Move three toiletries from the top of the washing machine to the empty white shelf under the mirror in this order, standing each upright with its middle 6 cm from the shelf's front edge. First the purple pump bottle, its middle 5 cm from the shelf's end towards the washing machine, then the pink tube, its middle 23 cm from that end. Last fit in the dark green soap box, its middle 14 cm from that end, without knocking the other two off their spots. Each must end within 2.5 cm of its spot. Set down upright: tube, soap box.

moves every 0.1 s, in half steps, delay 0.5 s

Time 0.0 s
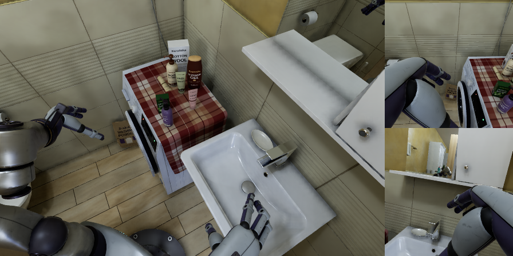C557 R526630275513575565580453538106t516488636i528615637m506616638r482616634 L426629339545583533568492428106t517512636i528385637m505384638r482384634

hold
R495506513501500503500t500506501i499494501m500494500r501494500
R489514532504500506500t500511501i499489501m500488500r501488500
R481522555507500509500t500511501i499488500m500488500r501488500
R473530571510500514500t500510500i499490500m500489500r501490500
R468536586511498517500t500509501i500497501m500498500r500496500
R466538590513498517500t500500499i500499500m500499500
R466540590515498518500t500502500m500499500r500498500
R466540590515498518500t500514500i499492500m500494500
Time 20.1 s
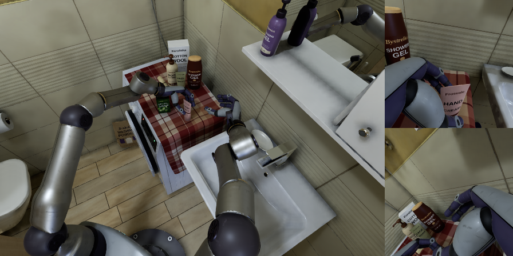C557 R524659384431538562569505573061t516513637i526590638m505591638r485592634 L500693407552575458437500422048t516482637i525418638m506417638r485418634

hold
hold
hold
hold
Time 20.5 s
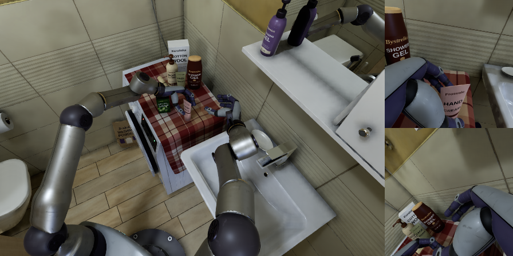C557 R524659384431538562569505573061t516512637i526590638m506591638r485592634 L500693407552575458437500422056t516485637i526413638m506412638r485412634

L499498502
L488486509
L475470517
L455452526501496498500
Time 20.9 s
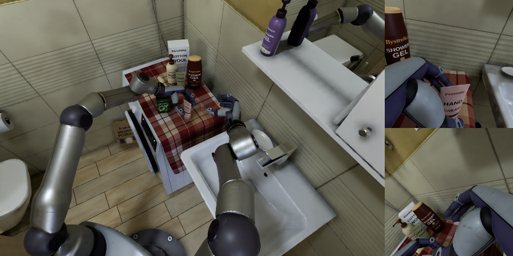C557 R524659384431538562569505573061t516512637i526590638m505591638r485592634 L500693407552575458437500422056t516485637i526413638m506412638r485412634

L437442529503494497500
L422436528503492497500
R500502500 L417438524503490497500
R496518505502498501500 L413438518503488497500
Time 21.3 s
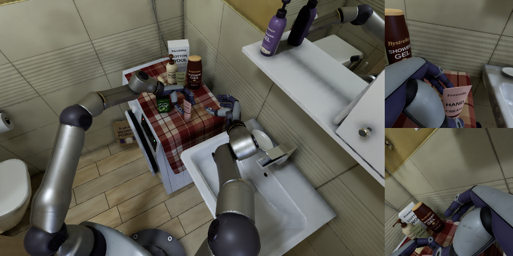C557 R524659384431538562569505573061t516512637i526590638m506591638r485592634 L498691409552575458437500422056t516485637i526413638m506412638r485412634

R489540513502496501500 L412436514503486497500
R482566521504496501500 L413436506501484498500
R476582527506494502500 L410436496498482499500
R472596531506494502500 L412440484496480499500
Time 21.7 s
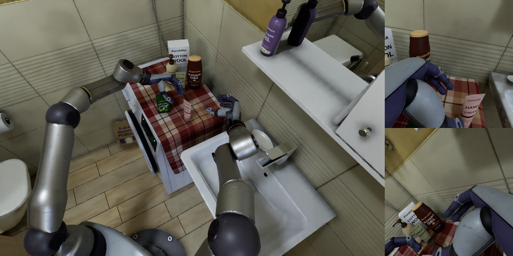C557 R524659384431538562569505573061t516512637i526590638m505591638r485592634 L484678415555574462441503419056t516485637i526413638m505412638r485412634

R470596530508496503500 L414442474494480498500
R467590529506498502500 L418448467494480498500
R467578527504500501500 L427456466494480500500
R473556522504500501500 L445466470494484500500
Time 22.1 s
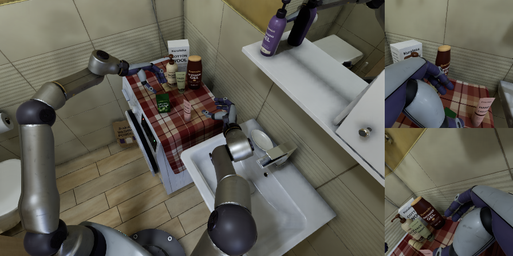C557 R522666386430536561567504574061t516512637i526590638m505591638r485592634 L467666418560574469450505414056t516485637i526413638m505412638r485412634

R479538518 L462478480496490501500
R485520512 L481488489
R494506504 L493496495500498500500
hold
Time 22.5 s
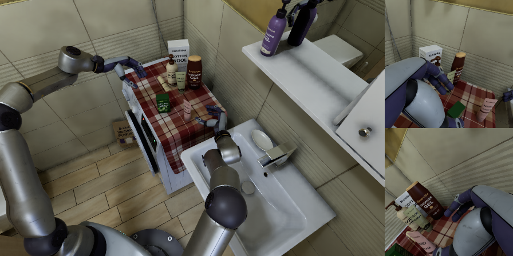C557 R514689393427532560564501577061t516512637i526590638m505591638r485592634 L447652412567571478466503406056t516485637i526413638m505412638r485412634

L500500500
R499500502t500501500i500498500m500498500r500498500
R486506510t500505500i500495500m500495500r500495500
R467514520501502498500m500495500
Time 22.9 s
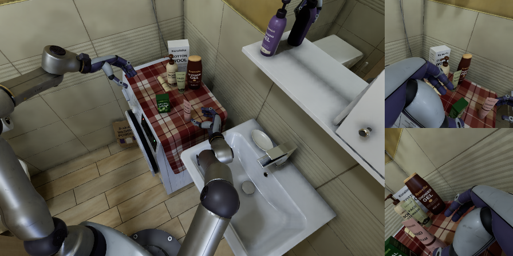C557 R510696397427531561564500577061t516512637i526590638m506591638r485592634 L440648408568571480472500404056t516485637i526413638m506412638r485412634

R456518529t500504500i500496500r500496500
R454518535500502500500t500504500
R460518530500502500500t500500499i500499500
R471512522t500501500
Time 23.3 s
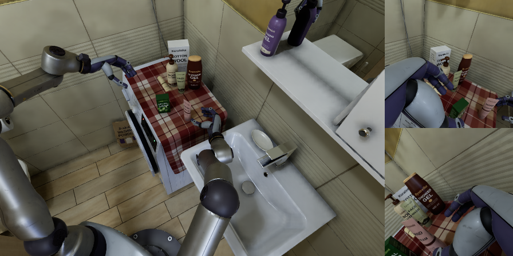C557 R510696397427531561564500577060t516513637i526589638m506589638r485590634 L439648408568571481473501404056t516485637i526413638m506412638r485412634

R485506512
R496502505
hold
hold
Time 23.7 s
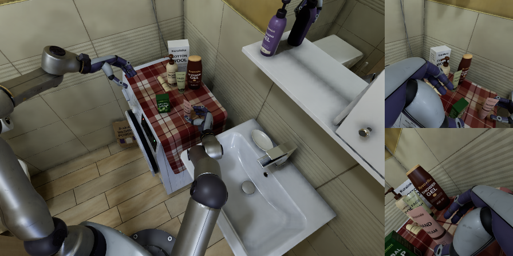C557 R502699403428531562565500576051t517518637i526584638m505585638r485586634 L439648408568571481473500404056t516485637i526413638m506412638r485412634

Rt500502500i500499500m500498500r500498500
Rt500505500i500495500m500495500r500494500
Rt500505500m500495500
Rt500505500i500495500m500495500r501494500
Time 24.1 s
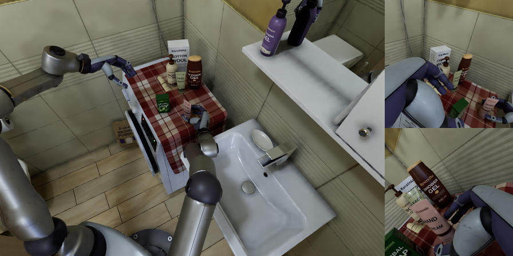C557 R498701406428531562565500576050t517519637i525584638m506585638r485586634 L439648408568571481473500404056t516485637i526413638m506412638r485412634

Rt500504500i500495500m500495500r501494500
Rt500505500i500495500m500495500r501494500
Rt500505500i500495500m500495500r501494500
Rt500505500i500495500m500495500r501494500
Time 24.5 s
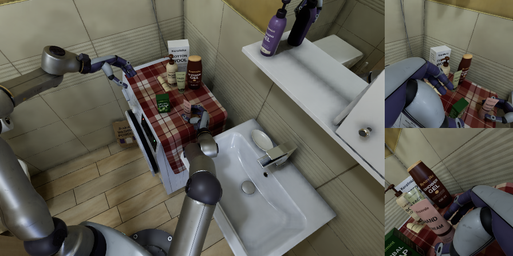C557 R498701406428531562565500576043t517522637i525581638m505582638r485582634 L439648408568571481473500404056t516485637i526413638m506412638r485412634

Rt500505500i500495500m500495500r501494500
Rt500505500i500495500m500495500r500497499
Rt499500500i500495500m500500499r500500499
Rt499503499i500499500m500499499r500498499
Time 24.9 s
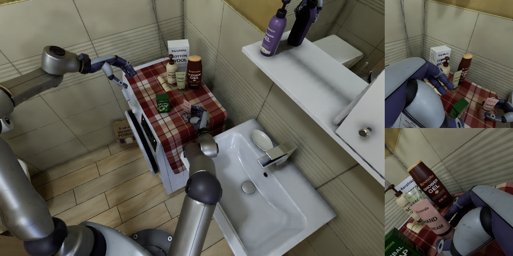C557 R498701406428531562565500576033t517527637i525576638m506576638r486575634 L439648408568571481473500404056t516485637i526413638m505412638r485412634

Rt500511497i500497499m500497499r500499500
Rt501518495i500494498m500495499
Rt502523493i499489496m500493498r500497499
Rm500492497r500496499
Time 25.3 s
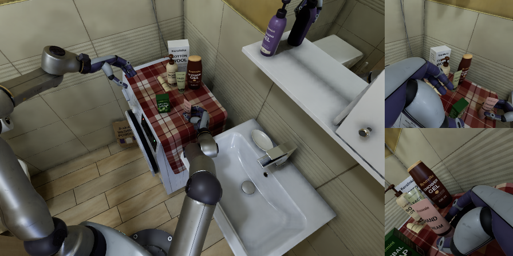C557 R498701406428531562565500576024t517530638i524570638m506571638r487570634 L439648408568571481473500404056t516485637i526413638m506412638r485412634

Rt501520494
hold
Rr500496499
hold
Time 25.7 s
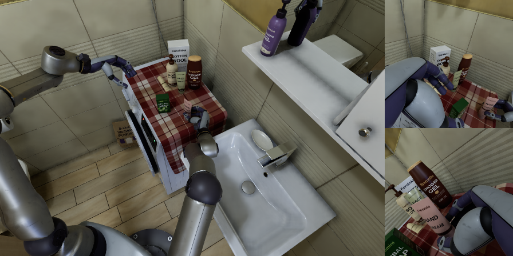C557 R498701406428531562565499576022t517532637i524569638m506571638r487570634 L439648408568571481473500404056t516485637i526413638m505412638r485412634

R498500499
R501482498
R506458496
R514430490500498500500
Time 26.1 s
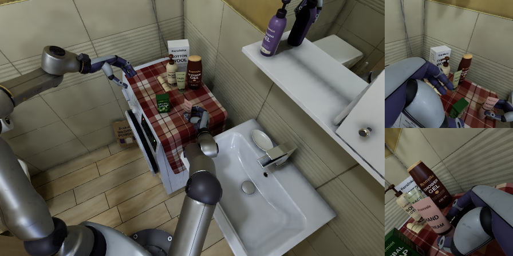C557 R498701406428531562565499576021t517532637i524569638m506571638r487569634 L439648408568571481473500404056t516485637i526413638m506412638r485412634

R523412483
R531402477500498500500
R535402472
R536404470
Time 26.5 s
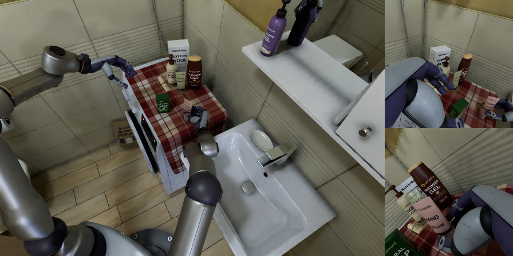C557 R498698405428531562565500576021t517532637i524569638m505570638r487569634 L439648408568571481473500404056t516485637i526413638m505412638r485412634

R537404468
R537404466500502500500
R538406465500504500500
R538406465500506500500
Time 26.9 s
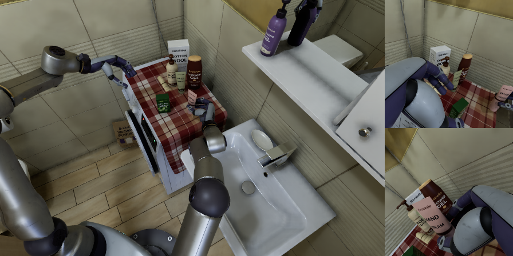C557 R504679402427531561564500577021t517532637i524569638m505570638r487569634 L439648408568571481473500404056t516485637i526413638m505412638r485412634

R540406463500508500500
R540408463500512500500
R541410461500514500500
R542408460500516500500
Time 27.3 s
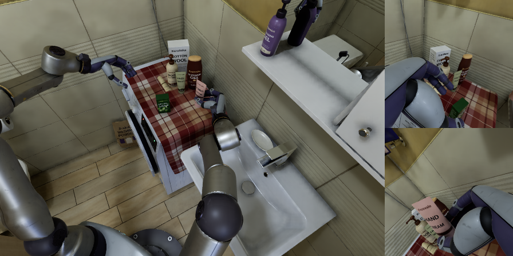C557 R512658394428531562565500576021t517532637i524569638m505570638r487569634 L439648408568571481473500404056t516485637i526413638m506412638r485412634

R544410458500518500500
R542412458500520500500
R545414456500524500500
R547418457500526500500
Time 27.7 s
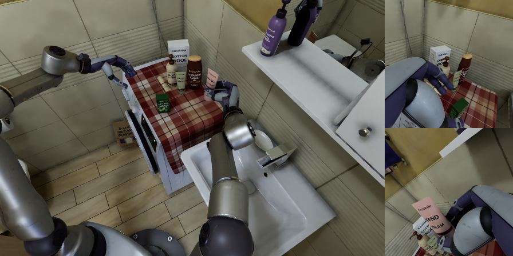C557 R521638387433532567571500571021t517532637i524569638m505570638r487569634 L439648408568571481473500404056t516485637i526413638m505412638r485412634

R549422456500528500500
R553428457499532502500
R555432458500536500500
R556440460500538500500
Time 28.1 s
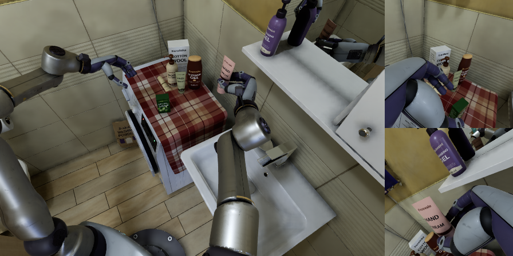C557 R531619378443532576580500560021t517532637i524569638m505570638r487569634 L439648408568571481473500404056t516485637i526413638m505412638r485412634

R554450466500536500500
R553458470500536500500
R552466474503536499500r500496498
R548476477503538499500
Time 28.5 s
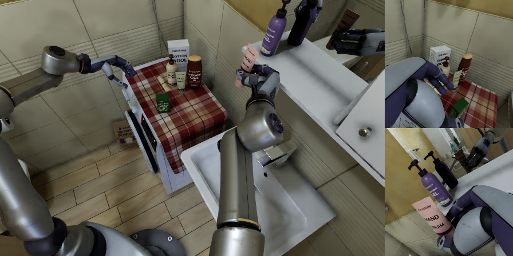C557 R543602369462532587592501540021t517532637i524569638m505570638r487569634 L439648408568571481473500404056t516485637i526413638m505412638r485412634

R545484480500538500500
R542490483500536500500
R542496483500536500500
R541498485500538500500
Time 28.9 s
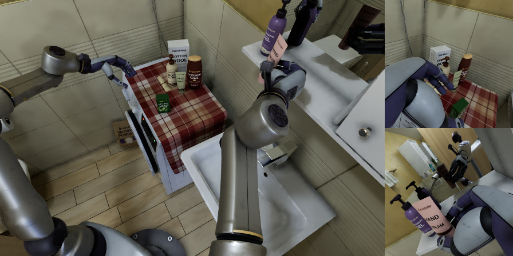C557 R556592362487532594599501513021t517532637i524569638m505570638r487569634 L439648408568571481473500404056t516485637i526413638m505412638r485412634

R541502491500538500500
R542508496500538500500
R541512497500538500500
R543520504500534500500
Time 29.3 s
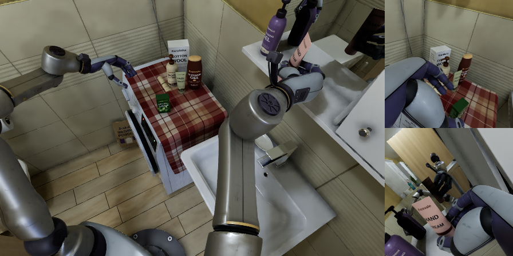C557 R567588357514531594599500485021t518532637i524569638m505570638r487568633 L439648408568571481473500404056t516485637i526413638m505412638r485412634

R544526513500532500500
R538528520500524500500
R530526523500512500500
R520516515
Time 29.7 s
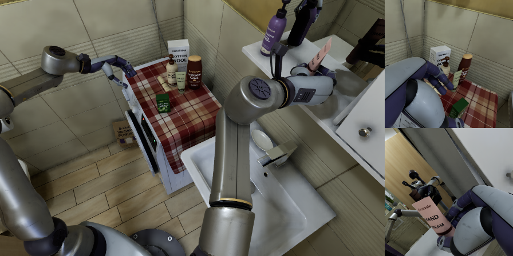C557 R577588355537531588592500461021t518532637i524569638m505570638r487568633 L439648408568571481473501404056t516485637i526413638m505412638r485412634

R506506508499502497500
R499500502t499520494m500492497r500498499
R499500502500500500500
R500500500
